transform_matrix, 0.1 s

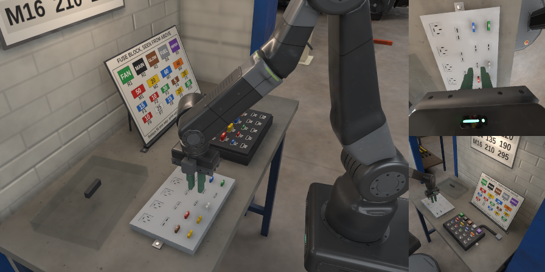R 470 49 61, 0 -1 -100, -98 18 0, 17. Base. Camera 279 631 653, 23 -79 -58, -96 -27 -1
matrix: -0.182 -0.983 0.001 0.470 -0.983 0.182 -0.006 0.049 0.005 -0.003 -1.000 0.061; gripper: 0.017
base: 0.000 0.000 0.000

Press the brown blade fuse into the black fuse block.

matrix: -0.182 -0.983 0.001 0.479 -0.983 0.182 0.001 0.099 -0.001 -0.001 -1.000 0.057
